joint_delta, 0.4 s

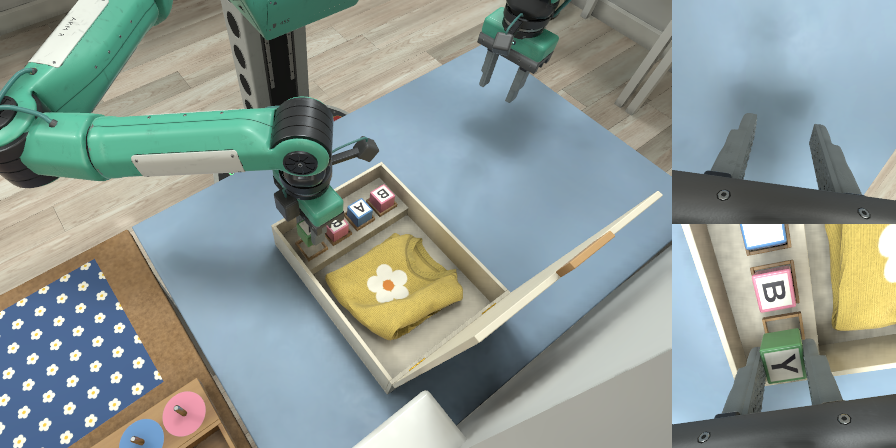R joints 80 55 -76 110 -93 97 142, 547 -281 852, 0 1 -100, 100 3 0, 31. L joints 102 40 -95 114 99 -88 -6, 512 142 902, 0 0 -100, -98 -18 0, 46. Torso joints 496. Camera 882 -466 1474, -43 30 -85, 56 83 1

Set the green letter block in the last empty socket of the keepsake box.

R484502495500485481497495
